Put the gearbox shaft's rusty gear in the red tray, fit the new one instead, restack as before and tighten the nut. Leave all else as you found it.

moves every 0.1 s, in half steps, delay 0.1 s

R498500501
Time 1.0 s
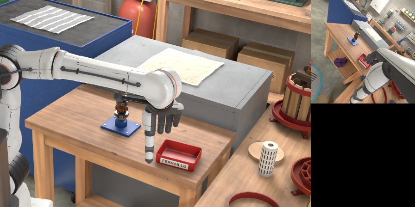C529 R508715577500600500512500599136t521485675i530648677m506649678r482650673l460647646e407652562

hold
Ri501500500m501500500r500485502l500497502
Ri503500500m502500500r501441491l502469509
Ri503500500m503500500r502416458l509424494
Rr503430424l510414454
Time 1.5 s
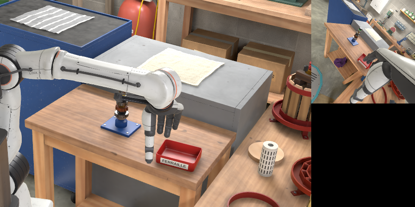C529 R508715577500600500512500599136t521485675i532648677m507649678r483607670l462626654e407652562

Rr502469435l506446436
Rr501494470l501486452
Ri501500500r501500497l500501478
Ri501498501r501500496l501501491
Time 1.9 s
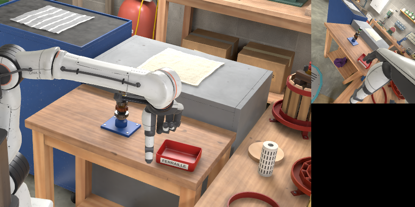C529 R508715577500600500512500599136t521484675i533648677m509649678r485556598l469555591e407652562

R498498507500502500500t500506501i500491501m500494500
R494498519500504500500t500511502i500486501m500488500
R490496540500508500500t500512501i500488500m500488500
R484494562500512500500t500513500i500490499m500488500
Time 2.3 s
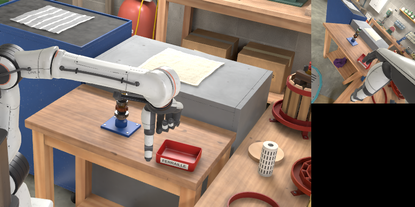C529 R507715580499600500515500599124t521493677i533636678m509640678r486557594l470555585e406652563

R479490580499516498500t500510500i500489500m500488500
R475490593500520497500t500511500i500488500m500488500
R474490599502522499500t500512500i500488500m500488500
R473490602503522498500t500511500i500495500m500489500
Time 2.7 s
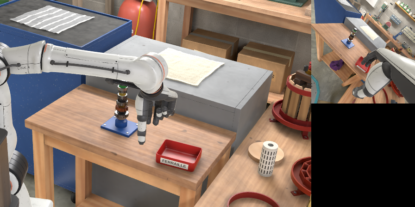C529 R503713598499600499527501596095t521507677i533622678m509625678r486557594l470555585e398651564

R473490602503522498500t500508500i500496500m500495500
R473490602503522498500t500503500m500496500
R475490601503522498500t500498500i500499500m500499500
R473490602503522498500t500507500i500495500m500494500r500501498l500501499
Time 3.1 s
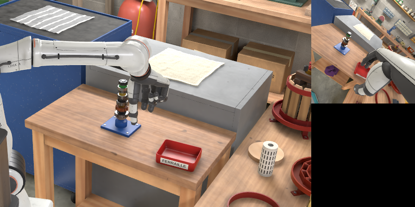C529 R498712619499600499543502590079t522516677i533616678m509617678r486557594l470555585e390652562

R473490602503522498500t500502500i500499500m500499500r499500500l500501500
R477490599503520498500t500508499i500496499m500496499r500500499l500500499
R475490601503520498500t500498500i500502500m500502500r500500501l500500501
R473490602503522498500
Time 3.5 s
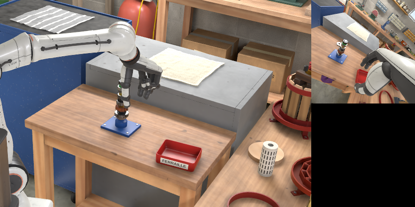C529 R493710641499600499557502582071t522521676i533613678m509613678r486557593l469556584e390652559

R477492594503520498500
R479492585503518498500
R483494567503514500500
R488494544503508500500
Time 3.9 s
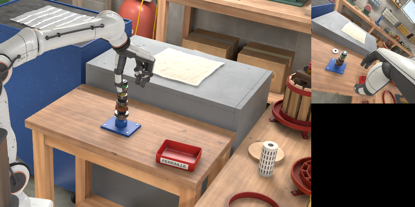C529 R488709661500600499569501573076t521518677i533615678m509616678r486557594l469556585e395652560

R495496521502504499500
R498498507
hold
hold
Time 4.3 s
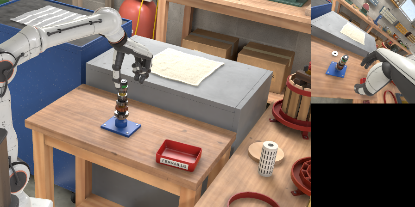C529 R487708665500600499571501571076t522518677i533615678m509616678r486557594l469556585e398651562

hold
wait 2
R498500507500502500500t500504500i500497500m500497500
R494502519500506500500t500509500i500491500m500491500
R490506540500510500500t500512500i500488500m500488500
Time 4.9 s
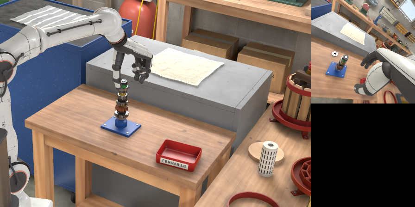C529 R487708666500600500571500570075t522518677i533615678m509615678r486557594l469556585e398651562

R484506559500512500500t500511500i500488500m500488500
R480508574500516500500t500499500i500499500m500499500
R478510581502518499500t500509498i500495499m500495498r500500498l501500498
R478510578502518499500t500501500i500497500m500497500r500500499l501500500
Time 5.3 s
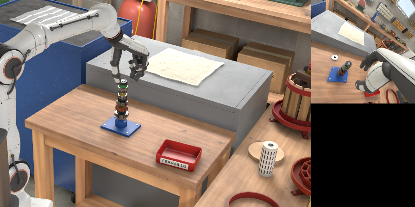C529 R484710677500600499578501563051t522530677i533602678m509602678r486557594l469556585e402652568

R482506566503514500500t500504500i500495500
R489504546503510500500t500502500i500499500m500500501
R493502528500506500500t501520496i499491498m500492497r500500498l500500498
R496500511500502500500t500501500i500499500m500499500r500500501l500499500
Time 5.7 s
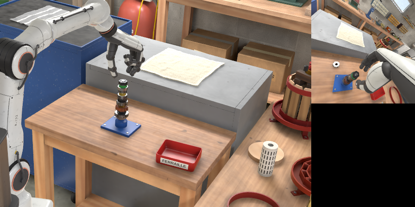C529 R480712692500600500584500554045t522533677i533599678m509600678r486557593l470556584e407653578

Rt500506499i500496500m500496499r500500499l500500499
Rt499491502i501504501m500503502r500500501l500500501
hold
hold
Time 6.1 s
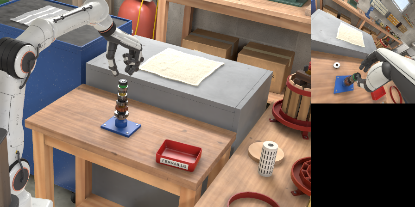C529 R480712694500600500585500553034t522540676i533595678m509596677r486557593l470556584e407653580

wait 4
R500498497
hold
hold
R499498498
hold
hold
R499506498
R500518500
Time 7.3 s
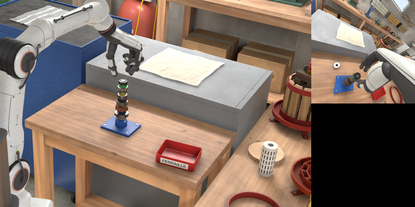C529 R480712694500600500585500553041t521535677i534598678m509598678r486557593l470556584e407653580

R500532500
R500538500500498500500
R502532499
R502520499t500504500i500498500m500497500
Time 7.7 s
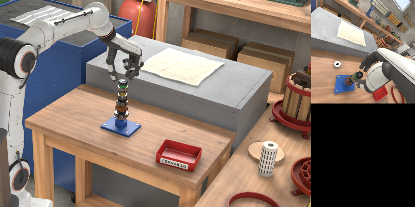C529 R480718694500600499584501554041t521535677i534598678m509598678r486557593l470556584e407653580

R500510497t500510500i500492500m500491500
R499504498t500513500i500489500m500487500
Rt500511500i500488500m500489500
Rt501501499i499500499m500498498
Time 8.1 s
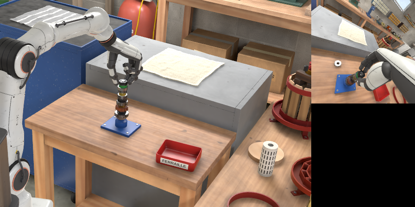C529 R480721694500600500584500554026t521544677i534592678m509592679r486557593l470556584e407653580

Rt502516494i498495497m500492495r500500497l501500498
Rt504531487i497488494m499485491r500500496l501501496
Rt504536485i497483494m499481491r500500496
Rr500500496l501501496
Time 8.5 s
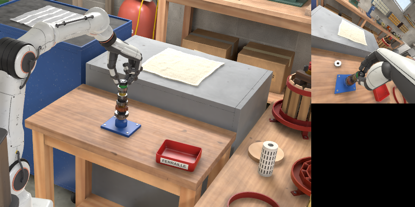C529 R480721694500600500584500554023t521547676i533590677m509591678r486557591l470556582e407653580

Rt504536485i497482494m500479491r500500496l501501497
Rr500501496l500501497
Rr499501496l500501497
hold
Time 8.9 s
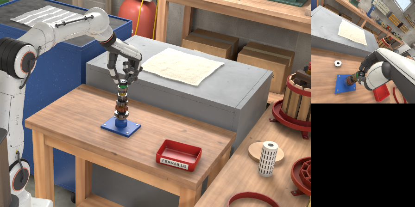C529 R480722694500600500584500554022t521547675i533590677m509591678r486557586l470557578e407653580

Rr499501496l500501497
hold
R499498498500498500500r500501497l500501497
R498498497500478500500r500502498
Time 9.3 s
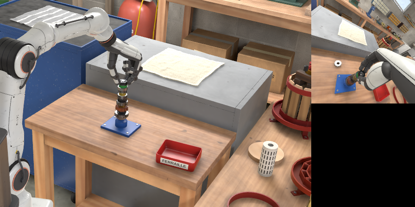C529 R480722694500600500584500554022t521547675i533590677m509591678r486558582l469559574e407653580

R498498497500454500500
R499498498501446502500
R499498498501444502500
R497498500503444500500
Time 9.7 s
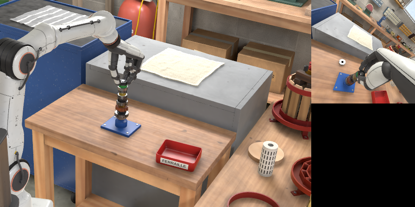C529 R480722694500600499566501575020t525548675i533590677m509590677r486560580l469559572e408653578

R497498500503446500500t499535486m499480492r500501499
R497498500501444502500
R497496502501450502500
R497496502501470502500
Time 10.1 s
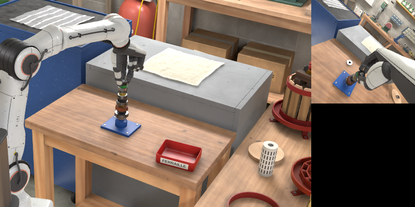C529 R480722693501600499530500595020t524548675i533589677m508590678r486561579l469559572e411653579

hold
Rt499536485i498484495m500481492
hold
Rt499526491i499489497m500487495
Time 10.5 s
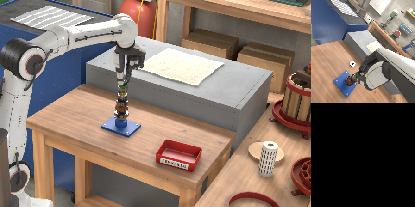C529 R480721694500600500517500599020t523547676i533588677m508589678r486561579l469559572e413654581

Rt500508498i499497499m500496498
Rt501500500i499501500m500500499
R497498500t501499500i499502500m500501500
Rt501499500i500503500m500502500
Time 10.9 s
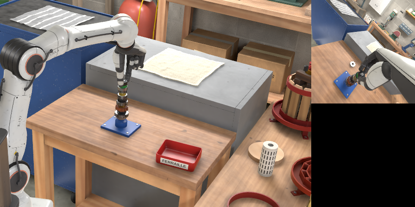C529 R480721694500600500517500599023t522545676i533588677m507590678r486561579l469559572e413654581

Rt501499499i500503500m500502500
Rt501499499m500503500
Ri500500499m500501500
R505500504497500500500t500496500i500502500m500503500r500499501l500499501
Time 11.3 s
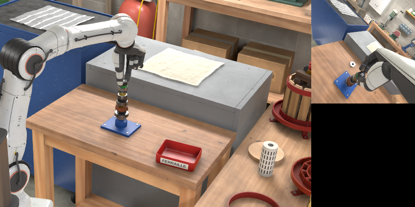C529 R480721694500600500517500599028t523543676i533591677m507593678r486561579l469559572e413654581

R531508522487502502500t499489501i501509501m501508500r500499505l501498505
R549516543476506505500t498488501i501511501m501510500r500498505l500498504
R543518558472508506500t497491500i501509501m501507500r500498509l501498508
R519514563472508506500t498497500r500499506l500499505
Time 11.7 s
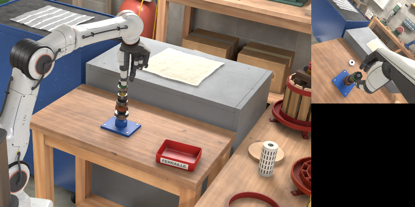C529 R486723698498600491519510598049t522530677i533599677m508600678r486559584l469557576e421658590

R492510556471508504500r500500505l500500504
R469512545472508506500t503503500r500500503l501500502
R454506519482508503500t507503500r500500503l501500502
R447500492494510502500t512501501r500500503l501500502
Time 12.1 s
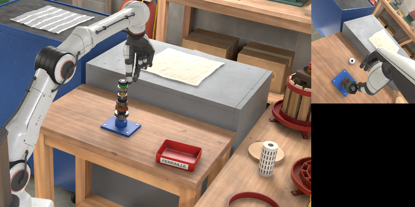C529 R486726708492595470523531592053t512529676i534603678m509603678r486558590l469556582e431672611

R463496463500510500500t510495502r500499502l500500502
R486496448500508500500l500499502
R515496449500508500500t501495501
R534496462500508500500t498496500
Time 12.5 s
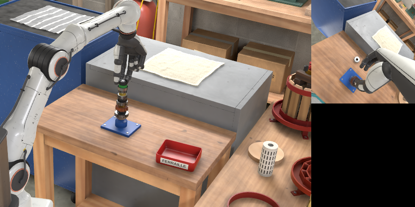C529 R478726703490594467528534590051t527530677i534603678m509603678r486557594l469556584e426667606

R548498484500508500500t495498500
R553498508500508500500t494501499
R538498531500506500500t494507499
R517498547500506500500t497511499
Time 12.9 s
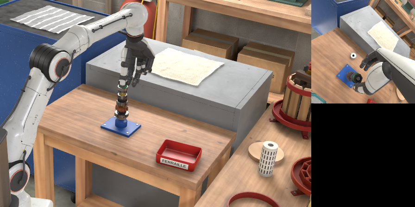C529 R487726699488594468533534588062t523520677i534603678m509603678r486557594l469555585e429667605

R487498547500508500500t501510499
R465498533500508500500t503508499
R453496510499508498500t505503500
R450496487500508497500
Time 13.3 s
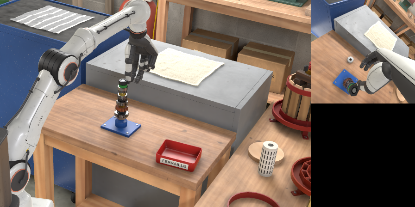C529 R487726708486594469537535586048t518533676i534603678m509603678r486557594l469555585e432674613

R468494464502508499500t503497501
R489496448501508502500t501494501
R518498450500508500500t499493501
R540498460500508500500t495493501
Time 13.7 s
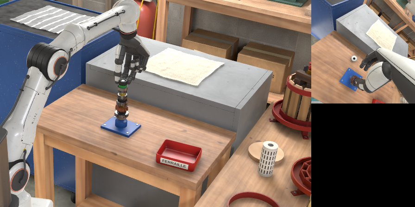C529 R480725703484594470543534584046t527535676i534603678m509603678r486557594l469555585e425666605

R554498485500508500500t492497500
R556496508500506500500t491502500
R538498531500506500500t495508499
R515498546500508500500t499509499
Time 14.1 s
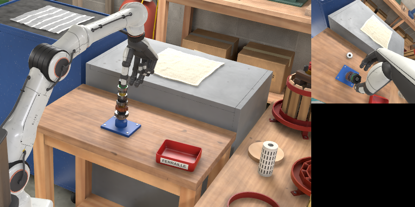C529 R489725699482594471548534581060t519522677i534603678m509603678r486557594l469555585e429667605

R486498545499508498500t502508499
R465498531499508498500t504505500
R453496507500508500500t505501500
R453496483502508499500t504498501
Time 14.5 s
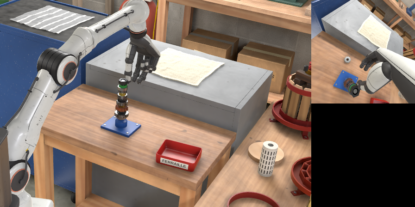C529 R488726707481594471552535578048t518534676i534603678m509603678r486557594l469555585e431673612

R469496461502508499500t503495501
R491498447500506500500t500492501
R520496450500506500500t498493501
R541496462500506500500t494494500
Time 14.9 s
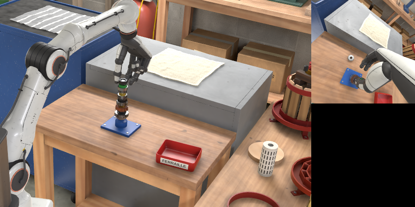C529 R481725701479594473557534575048t527533676i534603678m509603678r486557594l469555585e424665604

R554496485500508500500t493499500
R553498511500508500500t494504499
R535498534500506500500t498508499
R515500546500506500500t501509499
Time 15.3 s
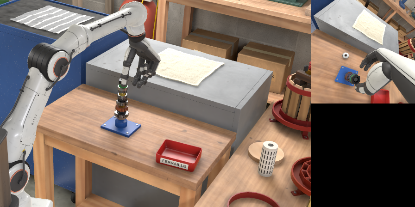C529 R490725698478594474561534572060t518522677i534603678m509603678r486557594l469555585e428666604

R484500542500508500500t504508500
R463498530500508500500t505504500
R451496504500508500500t506500501
R453496480500508500500t504497501
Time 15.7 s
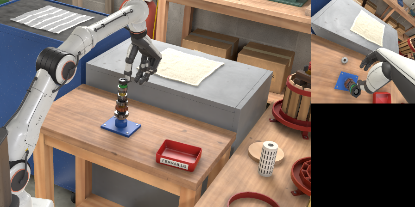C529 R489725706476594475564535568047t519535676i534603678m509603678r486557594l469555585e430672611

R472496459502508499500t501494501
R494496448502508499500t498494500
R520496450500508500500t495495500
R544496465500506500500t494499500
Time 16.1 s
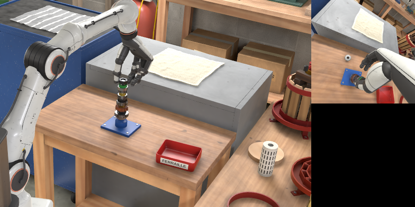C529 R482725700475594477568534565052t526529677i534603678m509603678r486557594l469555585e424664603

R554500490498506501500
R550498513498508501500t498506499
R531500535499508498500t501507499
R509498546500508497500t503507499
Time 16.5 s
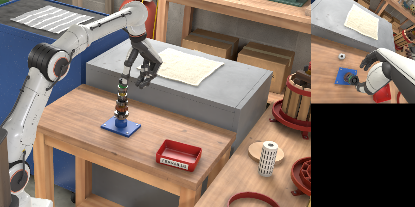C529 R492725697473594478572535561056t518525677i534603678m509603678r486557594l469555585e428666604

R480494540507508490500
R457488527516508481500t506500501
R446482498518508474500t503499501
R445484473520508473500t501499501i500498500m500498500
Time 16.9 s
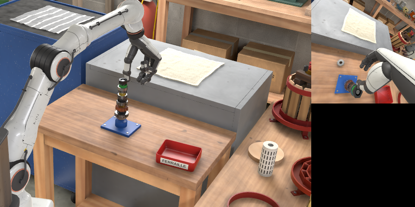C529 R490724705479596484577527558048t521534676i534603678m509603678r486557594l469555585e426666606

R455486446520508473500t498501500
R465486429518506477500t498513497i499492499m500493498r500501497l501501497
R482490446511504484500t499528492i498486497m500487496r500500496l501501496
R493496478t502530491i498486496m500486495r500500496
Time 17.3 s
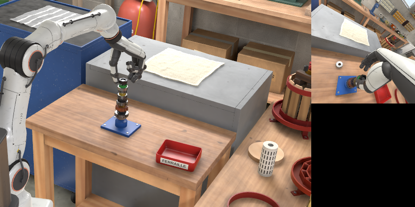C529 R481721697497600498583503555043t523536676i534600678m509600677r486557593l470556584e410654584

Rt498489503i501504501m500503502r500500503l500499502
R503500500t498484504i501507502m500506503r500500503l500500503
Rt498482504i501508503m500507504
Rt500493501i500503501m500503501r499500501l500500501
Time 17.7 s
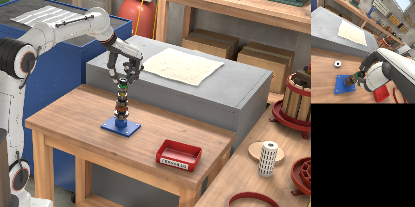C529 R480721694500600500584500555037t521538676i533597677m509597677r486557593l470556584e407653580

R500496500t500501500
R499492498t500504499i500499499m500499499
R499490498t500503499
hold
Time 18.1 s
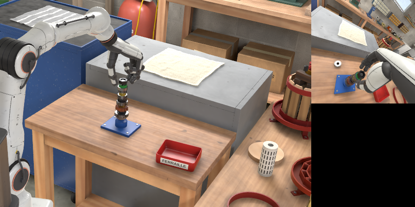C529 R481721694500600500584500555046t521532677i533599678m509600678r486557593l470556585e408653580

hold
hold
Rt500504500i500496500m500496500
Rt500509500i500491500m500490500
Rt500511500i500489500m500488500
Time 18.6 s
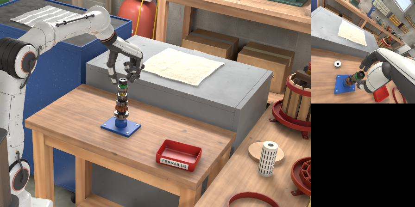C529 R481720694500600500584500555042t521534676i534598678m509598678r486557593l470556585e408653580

Rt500511500i500489500m500490500
Rt500502499i500499500m500499499
Rt501507498i499499499m500498498r500501497l501500497
Rt501511496i499498498m500496497r500500496l501501496
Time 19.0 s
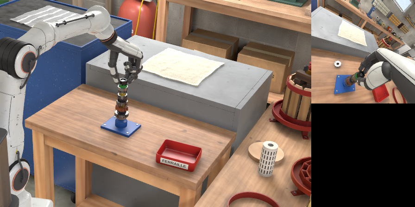C529 R481720694500600500584500555025t521542677i534589678m509589679r486557593l470556585e408653580

Rt501510497r500500496
Rt501511497i499495499m500494498r500500496l501501496
Rr500501496
Rr500501496l501501497
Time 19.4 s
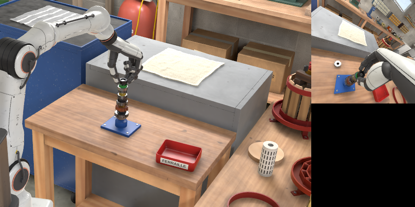C529 R480720694500600500584500555024t522544676i533589677m509589677r486557589l470557580e408653580

Rr500501496l500501497
R499498498500490500500r500501496l500501497
R499498498500468500500
R500498497500450500500i500495498r500501497l500501497
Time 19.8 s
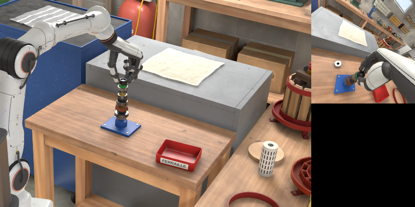C529 R480720694500600499582500557024t522544676i533589678m509589677r486558584l470558576e408653580

R500498497502442499500t501513497i500494498m500493498r500501497l500501497
R502498499503442500500t501515496i499493498r499502498
R502498499501444502500t501516496m500492497r499502498
R500498500501444502500i499493498r499502499
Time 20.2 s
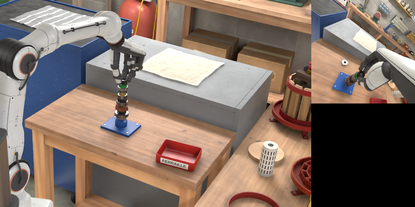C529 R481720694501600499553500585023t521544676i534589677m509588678r486559580l469559573e409653578

R500498500503444500500
R499498498501442502500
R499498498501438502500
R500500500500436503500
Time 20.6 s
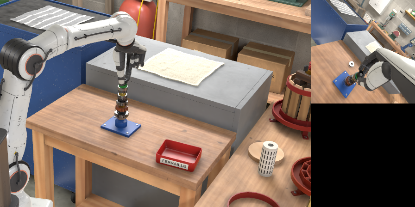C529 R481720694501600499512500599023t521544676i534588677m509588677r485561580l469559572e414654582

R500500500500432503500
R500500500500424503500
R499500498500424503500
R499494498500450503500
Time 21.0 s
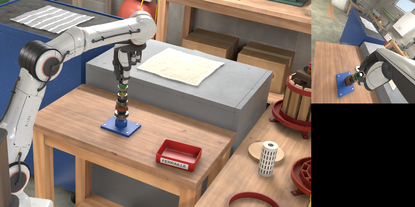C529 R481719694502600500461500592023t521544676i534588677m509588677r485561580l469559572e426660591

R497484500498482504500
R497478500
R499482498498500501500t501514496i499494498m499494498
R498488497t500511497i499496499m499496498
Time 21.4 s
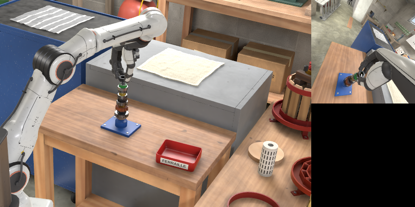C529 R481717694500600500441500581023t522544676i534588677m509588677r485561580l469559572e432665597

R498492497i499495499m500495498
Rt501513497i499494499m500494498
Rt501515496i499492498m500493498
Rt501513497i499494498m500494498r500501499
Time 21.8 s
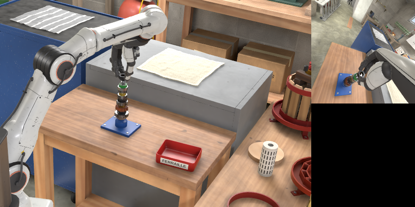C529 R481715694500600500441500581023t521544676i534589678m509588677r485561580l469559572e432665597

R499488498500502500500t501510497i499495498m500495498
R501478494500504500500
R509474486500512500500
R521476477500522500500
